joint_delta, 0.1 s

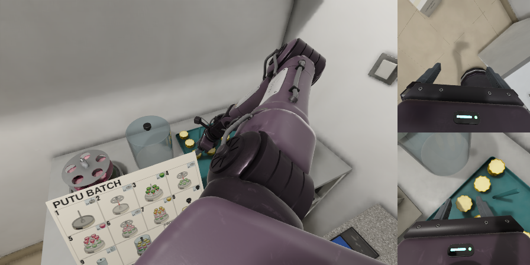R joints 36 98 -99 86 5 15 -96, 330 -606 65, 53 6 -85, 12 -99 0, 59. L joints 22 2 15 76 -54 -93 39, 557 264 84, 10 0 -99, 0 -100 0, 110. Torso joints 855. Base. Head -66 45. Camera 88 -77 749, 28 -65 -70, -92 -40 0

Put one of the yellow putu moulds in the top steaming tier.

R498494498494503499501500 L500500499500500500500500 B500500500
